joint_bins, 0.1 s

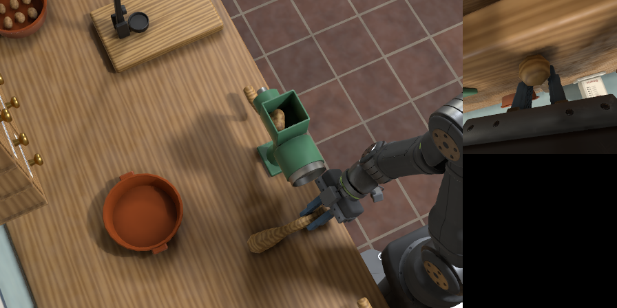R joints 80 24 137 77 46 -147, 220 -229 22, 71 5 -70, 0 100 7, 24. Camera 559 104 1618, -15 -32 -94, -90 43 -1

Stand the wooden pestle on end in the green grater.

132 120 131 121 130 135 0
